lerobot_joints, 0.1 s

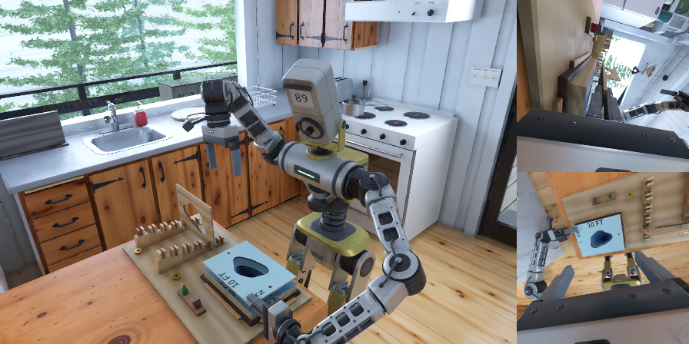R joints 145 7 -118 62 -30 96 -131, 427 -12 392, 3 14 -99, 0 -99 -14, 110. L joints 72 52 -101 71 8 71 -30, 483 162 74, 1 -100 0, 0 0 100, 6. Torso joints 444. Base. Camera 927 770 802, -56 -71 -42, -77 63 -3
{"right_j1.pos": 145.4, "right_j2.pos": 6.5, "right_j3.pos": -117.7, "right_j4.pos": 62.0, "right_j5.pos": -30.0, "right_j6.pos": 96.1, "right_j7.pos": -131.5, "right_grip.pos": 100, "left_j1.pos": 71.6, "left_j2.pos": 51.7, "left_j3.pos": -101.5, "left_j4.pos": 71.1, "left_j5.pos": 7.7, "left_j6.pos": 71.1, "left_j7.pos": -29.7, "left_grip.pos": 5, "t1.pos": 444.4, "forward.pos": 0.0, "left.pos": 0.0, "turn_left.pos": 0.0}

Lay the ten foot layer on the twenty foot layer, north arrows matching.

{"right_j1.pos": 145.5, "right_j2.pos": 6.6, "right_j3.pos": -117.7, "right_j4.pos": 62.0, "right_j5.pos": -30.0, "right_j6.pos": 96.0, "right_j7.pos": -131.5, "right_grip.pos": 100, "left_j1.pos": 70.9, "left_j2.pos": 51.3, "left_j3.pos": -101.3, "left_j4.pos": 70.4, "left_j5.pos": 7.9, "left_j6.pos": 71.5, "left_j7.pos": -30.2, "left_grip.pos": 0, "t1.pos": 444.5, "forward.pos": 0.1, "left.pos": 0.0, "turn_left.pos": 0.0}
